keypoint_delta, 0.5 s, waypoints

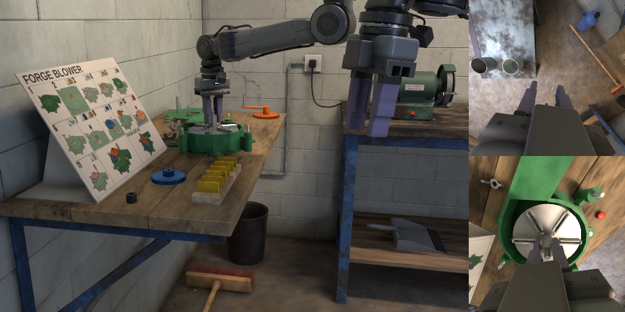R -66 285 1340, 0 100 0, 86 0 51, 23. L 187 145 635, -11 99 -5, -38 0 92, 39. Base. Camera 1217, 0 29 96, 100 0 0

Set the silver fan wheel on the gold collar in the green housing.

R500511499519501512479501489 L500500500 B500500500
